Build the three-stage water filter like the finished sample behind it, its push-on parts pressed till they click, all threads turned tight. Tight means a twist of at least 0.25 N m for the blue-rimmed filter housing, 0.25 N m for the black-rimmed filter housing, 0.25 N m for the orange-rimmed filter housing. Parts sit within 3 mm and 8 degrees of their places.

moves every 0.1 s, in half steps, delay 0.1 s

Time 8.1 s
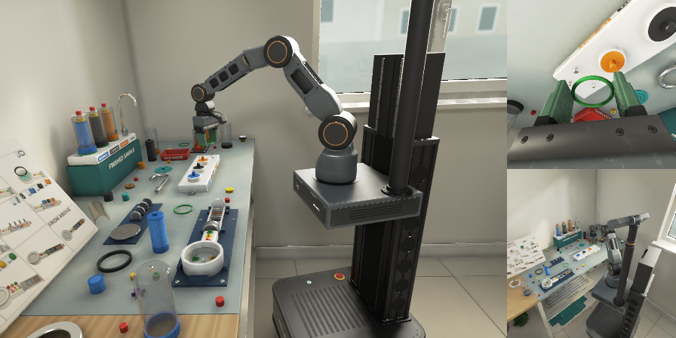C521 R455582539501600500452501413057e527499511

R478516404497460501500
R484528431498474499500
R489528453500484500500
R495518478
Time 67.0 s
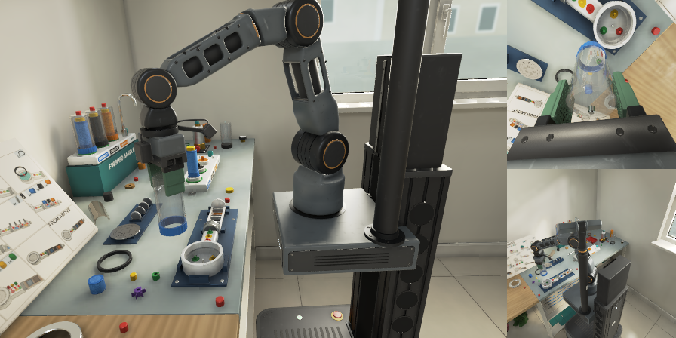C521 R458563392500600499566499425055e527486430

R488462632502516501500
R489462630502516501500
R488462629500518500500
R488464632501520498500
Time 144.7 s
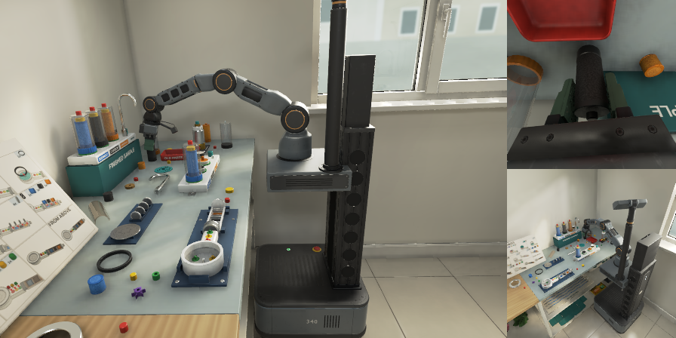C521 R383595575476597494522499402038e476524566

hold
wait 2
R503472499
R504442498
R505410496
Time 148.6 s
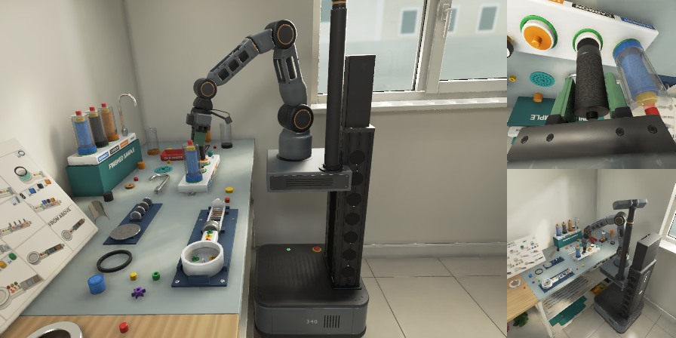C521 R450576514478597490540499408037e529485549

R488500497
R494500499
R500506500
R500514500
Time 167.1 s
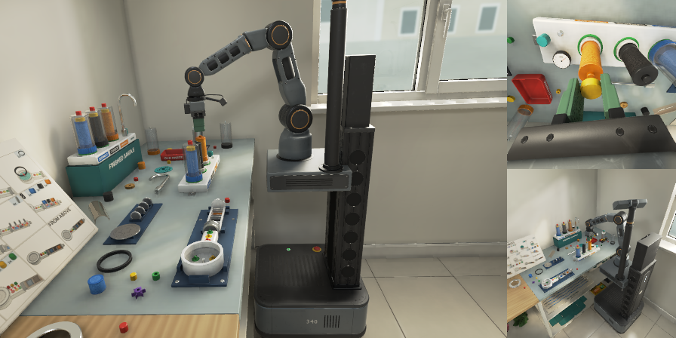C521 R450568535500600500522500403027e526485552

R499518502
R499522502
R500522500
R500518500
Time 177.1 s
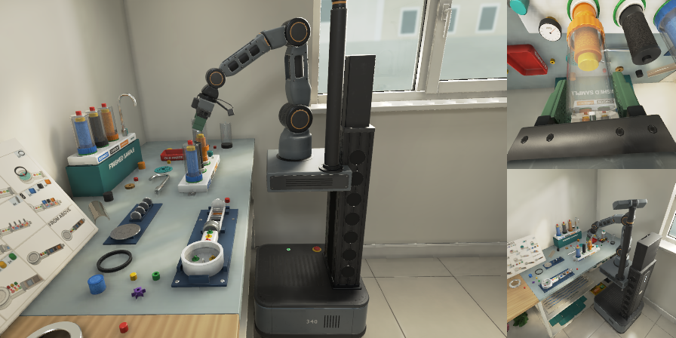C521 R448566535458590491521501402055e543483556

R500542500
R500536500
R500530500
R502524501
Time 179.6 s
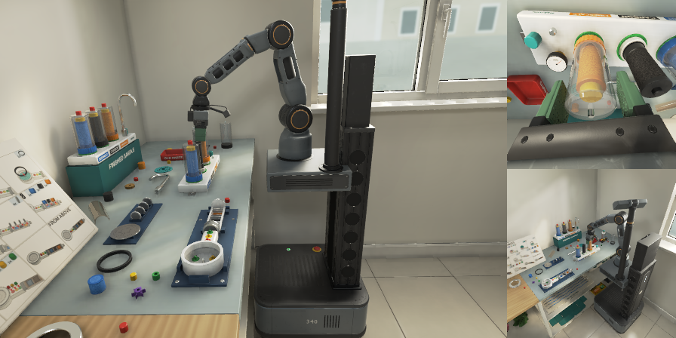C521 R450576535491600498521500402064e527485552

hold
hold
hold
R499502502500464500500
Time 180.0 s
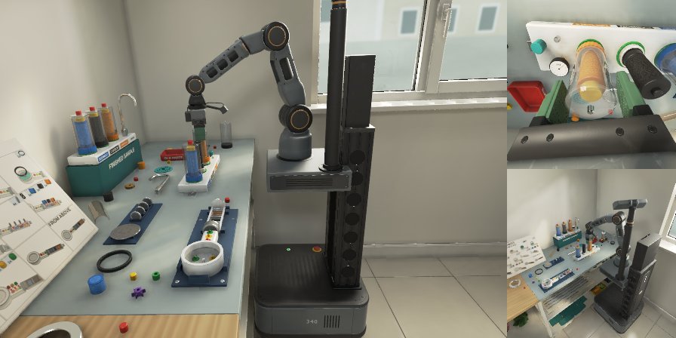C521 R450575535500600500521500402064e523486552

R499500502500426500500
R499500502500408500500
R500500500500414500485
R500500500500444500500
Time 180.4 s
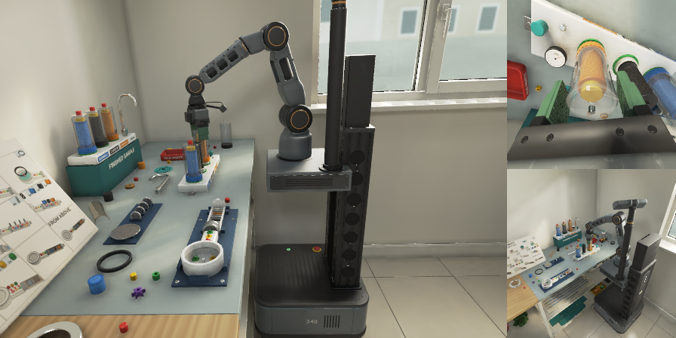C521 R450575536501600500558499419064e523486552

hold
hold
hold
hold
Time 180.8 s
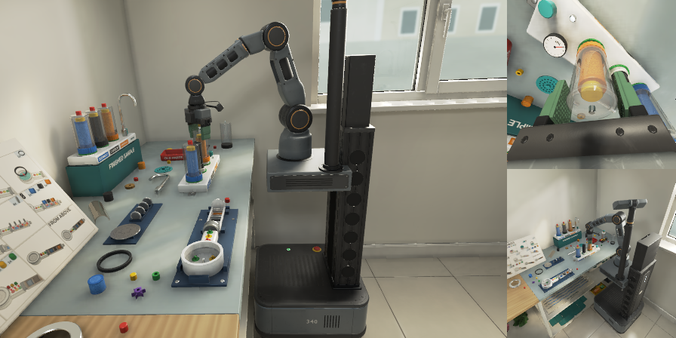C521 R450575536501600500577499436056e523486552

R500500500502506501500
R500500500500544500493
R500500500500584500500
R500500500500606500500
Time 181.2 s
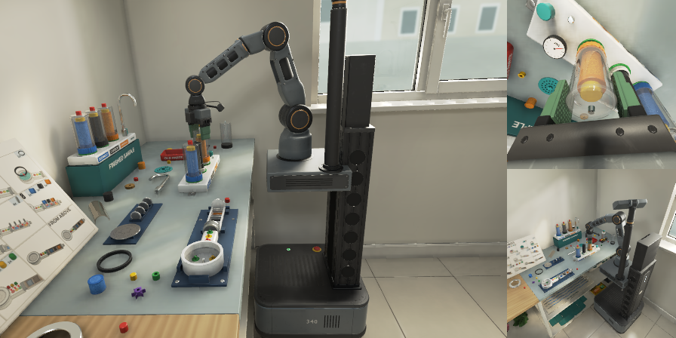C521 R450575536501600500568499427056e523486552

R500500500500610500504
R500500500500610500500
R500500500500610500500
R500500500500610500500
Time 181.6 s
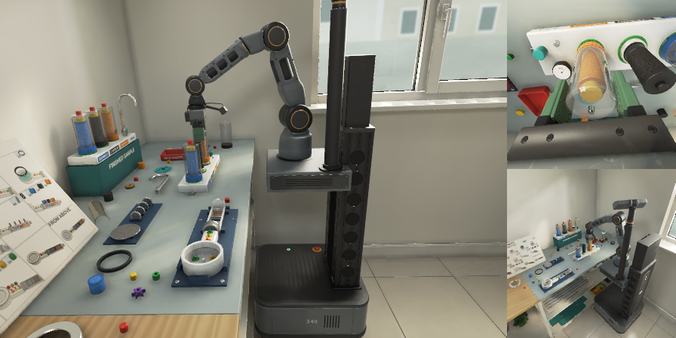C521 R450575536500600500498500400056e523486552

R500500500500612500500
R500500500500612500500
R500500500500612500500
R500500500500610500500
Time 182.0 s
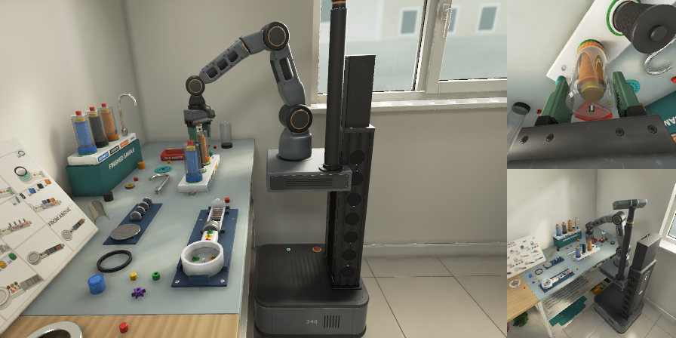C521 R450575536500600500428500431056e523486552

R500500500500610500500
R500500500498610499500
R500502500498612499500
R498502499498612499500
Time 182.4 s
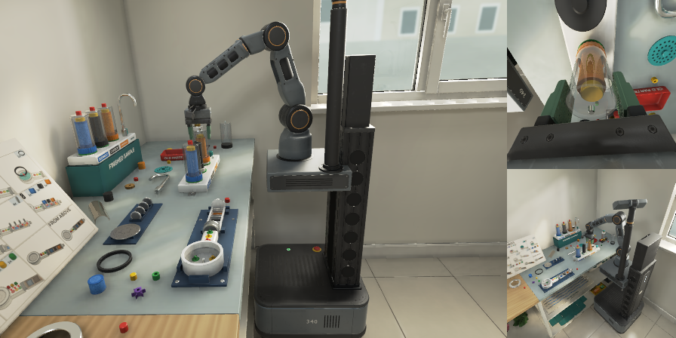C521 R450576536500600500400500502056e523486552

R498502499498610499500
R498502499498610499500
R498502499498604499500
R498500499498568499500
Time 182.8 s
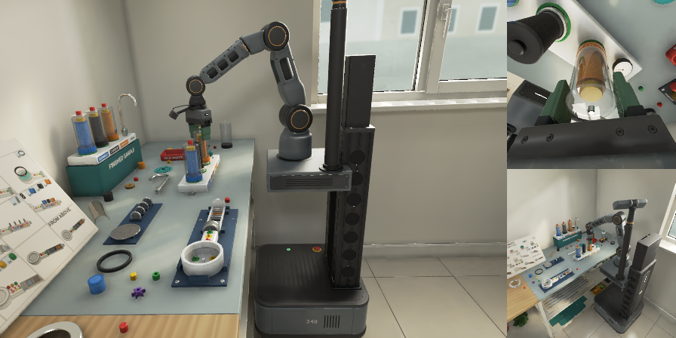C521 R450576536500600500431500573056e523486552

hold
hold
R498500499498500499500
hold
R498500499498500499510
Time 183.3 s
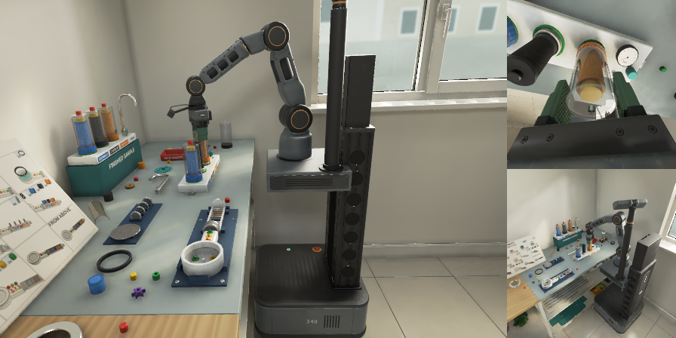C521 R450576536500600501456499590056e523486552

hold
R500500500
hold
R500500500500492500500
R500500500500454500500
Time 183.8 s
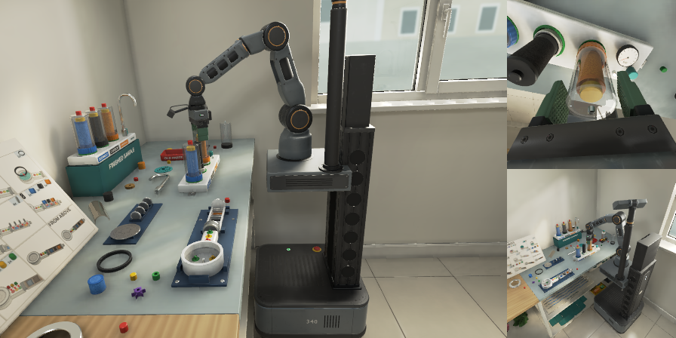C521 R450576536500600500456500590066e523486552

R500500500500412500500
R500500500500390500500
R500500500500384500500
R500500500500382500500
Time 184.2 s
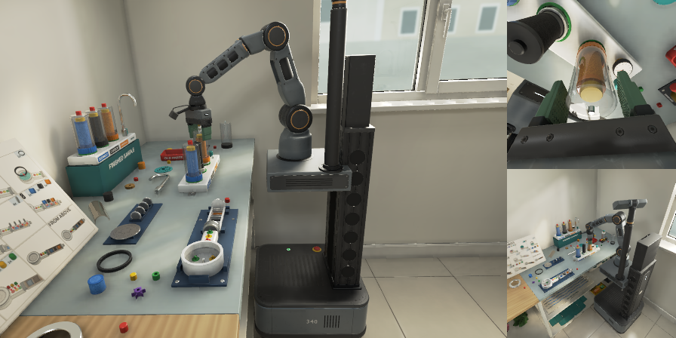C521 R450576536500600500418500557066e523486552

R500500500500384500500
R500500500500384500500
R500500500500384500500
R500500500500384500500
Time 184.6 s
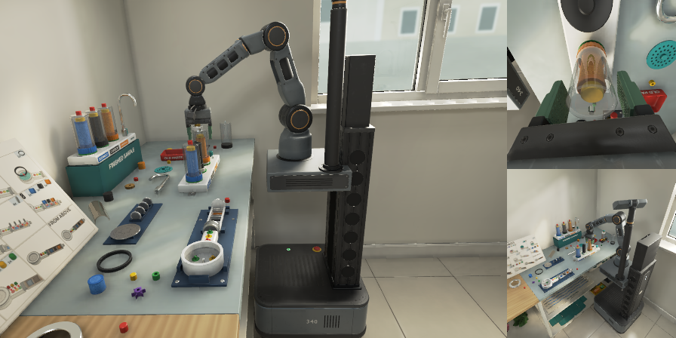C521 R450576536500600500403500477066e523486552

R500500500500386500500
R500500500500386500500
R500500500500384500500
R500500500500384500500
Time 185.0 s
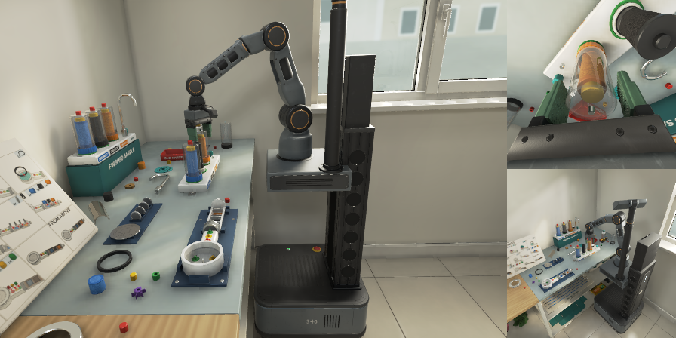C521 R450576536500600500450500413066e523486552

R500500500500384500500
R500500500500384500500
R500500500500384500500
R500500500500384500500
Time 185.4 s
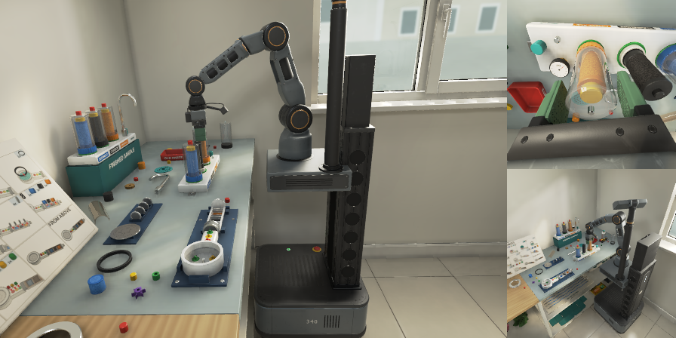C521 R450576536500600500531500405066e523486552

R500500500500384500500
R499500502499384502500
R499500502499386502500
R502500501500386500500
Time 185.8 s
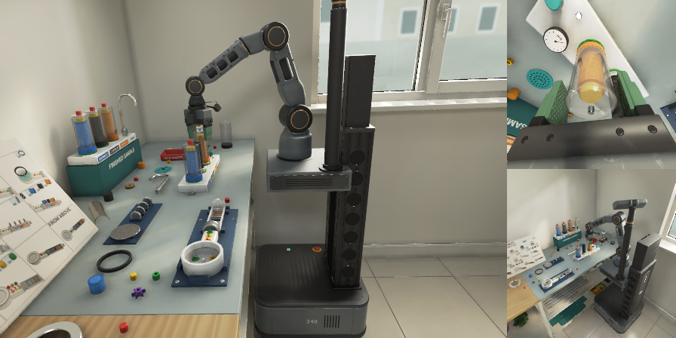C521 R450576536500600500591500459066e523486552

R500500500502384501500
R500500500502384501500
R500500500500384500500
R500500500500384500500
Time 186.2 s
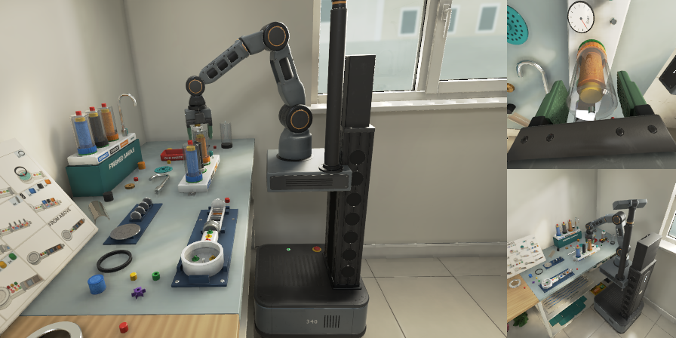C521 R450576536500600500592500538066e523486552

R500500500500384500500
R500500500500384500500
R500500500500392500500
R500500500500430500500
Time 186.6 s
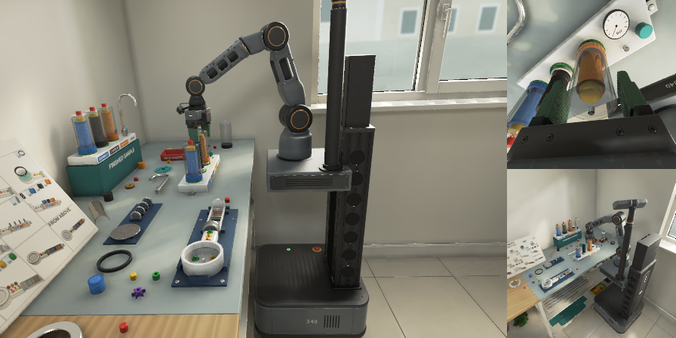C521 R450576536500600500534500594066e523486551

R500500500500472500500
hold
R500500500500500500484
hold
hold
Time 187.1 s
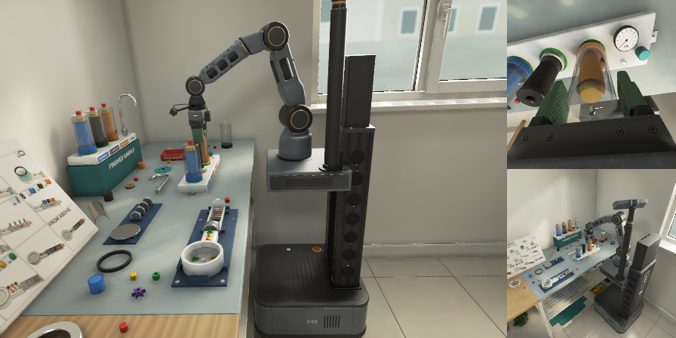C521 R450576536500600500503500600066e523486551

hold
hold
hold
R500500500499500502493
R500500500500500500504
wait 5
R500500500500546500500
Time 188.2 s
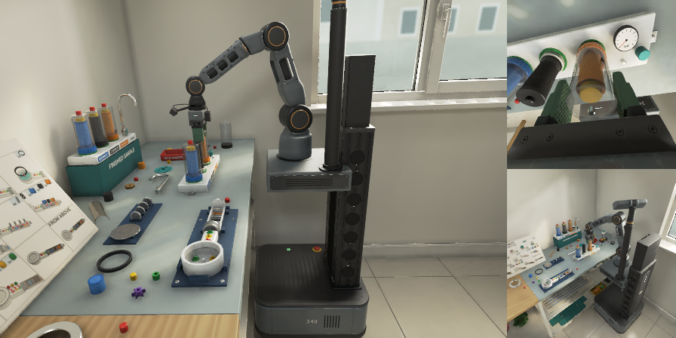C521 R450576536500600500503500600056e523486551

R500500500500592500500
R500500500500614500500
R500500500500616500500
R500500500500616500500
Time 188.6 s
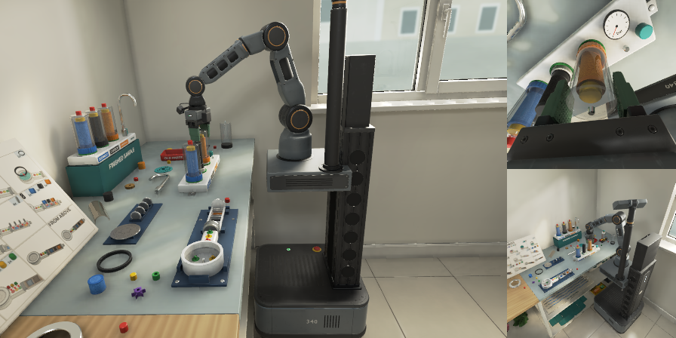C521 R450576536500600500552500585056e523486551

R500500500500616500500
R500500500500616500500
R500500500500616500500
R500500500500616500500
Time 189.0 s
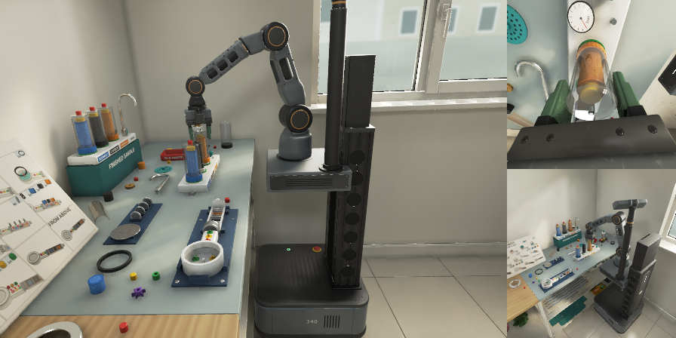C521 R450576536500600500598500520056e523486551

R500500500500616500500
R500500500500616500500
R500500500500616500500
R500500500500616500500
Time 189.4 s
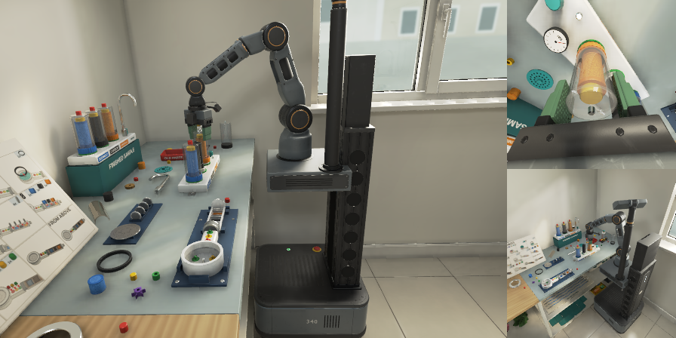C521 R450576536500600500581500441056e523486551

R500500500500616500500
R500500500500616500500
R500500500500616500500
R500500500500616500500
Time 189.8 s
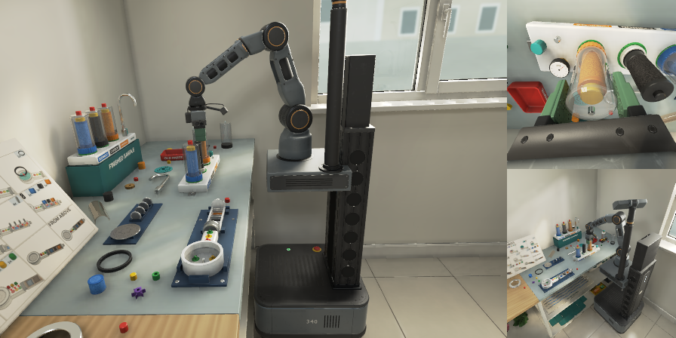C521 R450576536500600500511500401056e523486551

R500500500500616500500
R500500500500616500500
R500500500500616500500
R500500500500616500500
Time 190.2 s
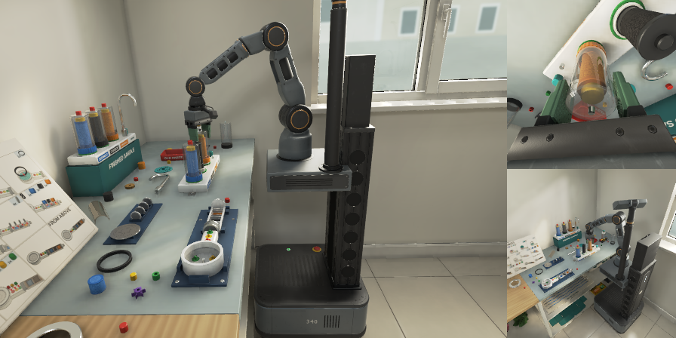C521 R450576536500600500434500425056e523486551

R500500500500616500500
R500500500500616500500
R500500500500616500500
R500500500500616500500
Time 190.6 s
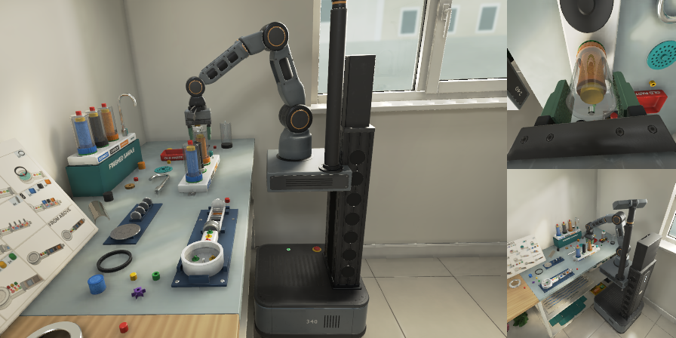C521 R450576536500600500400500498056e523486551

R500500500500616500500
R500500500500616500500
R500500500500608500500
R500500500500570500500
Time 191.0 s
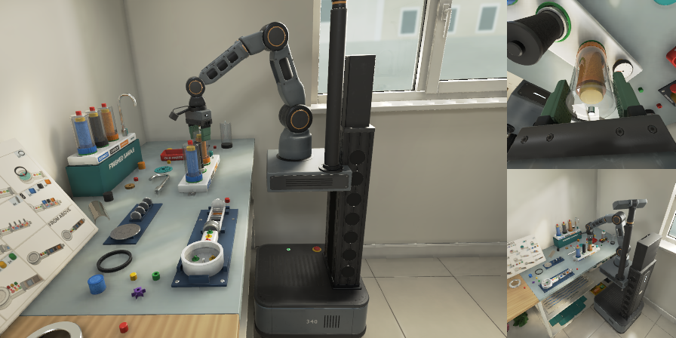C521 R450577536500600500431500572056e523486551

hold
hold
hold
R500500500500500500510
hold
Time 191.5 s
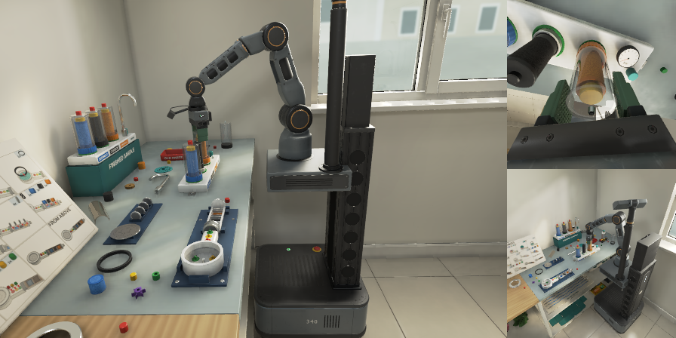C521 R450577536500600500456500590056e523486551

hold
hold
hold
hold
R500498500500476500500
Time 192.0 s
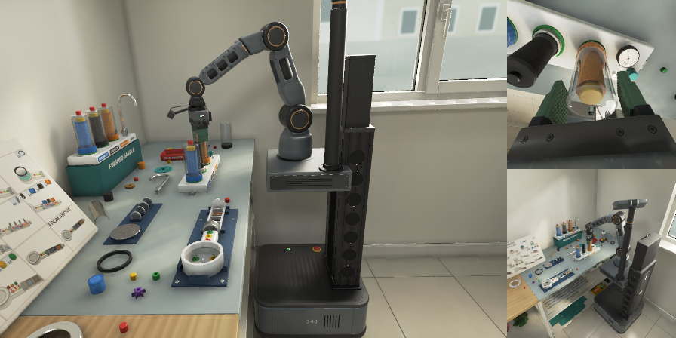C521 R450577536500600500456500590066e523486551

R500498500500432500500
R500500500500398500500
R500500500500386500500
R500500500500384500500
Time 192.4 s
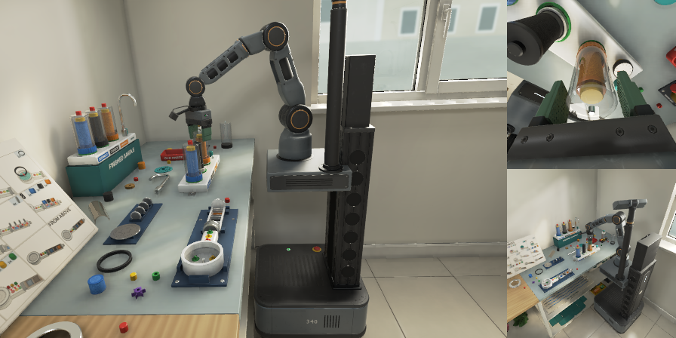C521 R450576536500600500418500557066e523486551

R500500500500384500500
R500500500500384500500
R500500500500384500500
R500500500500384500500
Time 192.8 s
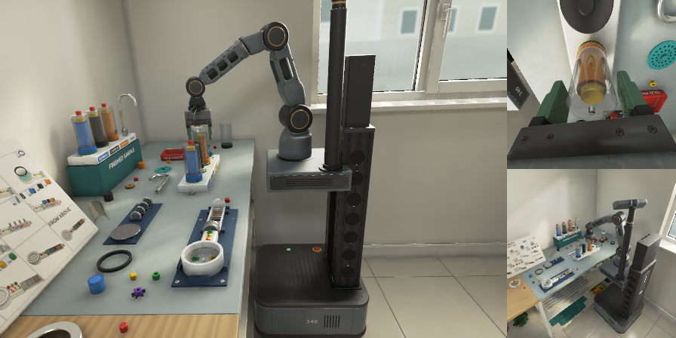C521 R450576536500600500403500477066e523486551

R500500500500384500500
R500500500500384500500
R500500500500384500500
R499500502500386500500
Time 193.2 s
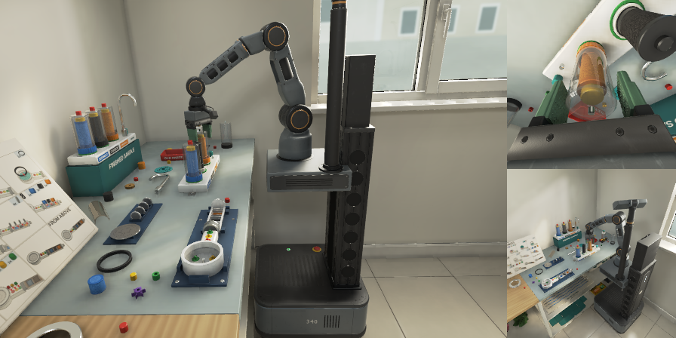C521 R450577535500600500451500413066e523486551

R499500502500384500500
R500500500500384500500
R500500500500384500500
R500500500500386500500
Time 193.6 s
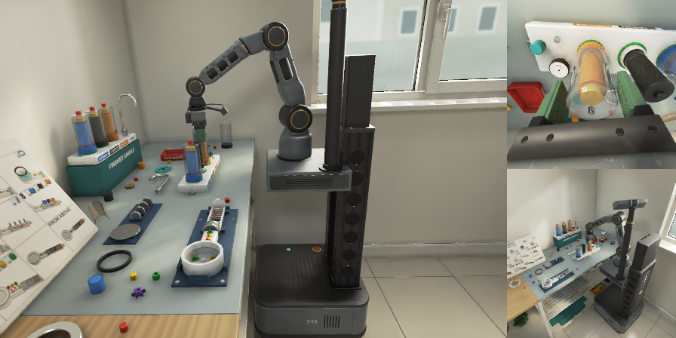C521 R450577536500600500531500405066e523486551

R500500500500384500500
R500500500500384500500
R500500500500384500500
R500500500502384501500
